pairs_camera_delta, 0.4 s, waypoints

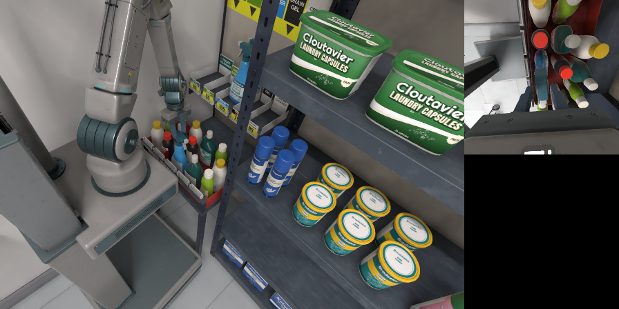R -218 -92 1006, -4 72 69, 65 -50 57, 38. Base. Camera 1000, 14 -65 -75

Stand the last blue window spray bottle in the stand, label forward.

position x=-4 y=+19 z=+21 rotation rx=+0.1 ry=+0.0 rz=+0.2 | base forward=+0 left=+0 turn_left=+0.0
